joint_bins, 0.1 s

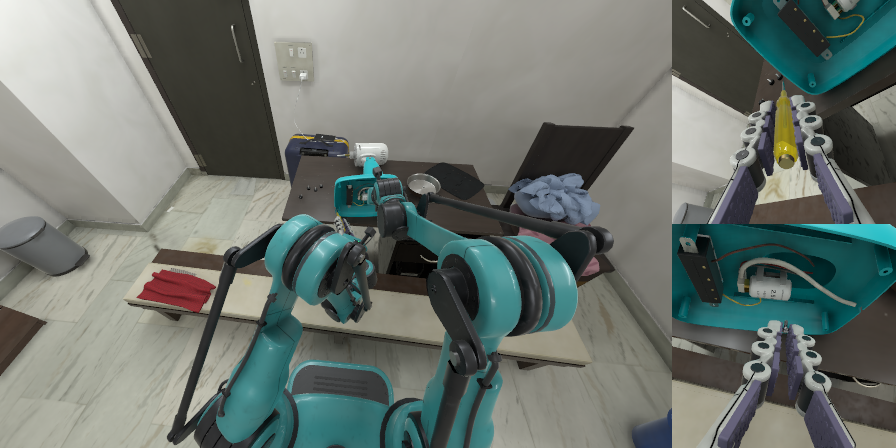R joints -10 25 127 -7 50 -169, 700 -82 138, 64 2 -77, 4 -100 0, 6. L joints -32 40 165 -73 53 44, 611 40 104, 92 32 -24, 13 -81 -57, 14. Torso joints 14. Camera 51 7 766, 64 6 -77, 9 -100 0

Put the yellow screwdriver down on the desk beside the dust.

135 129 128 127 125 129 0 135 137 129 122 124 147 0 128
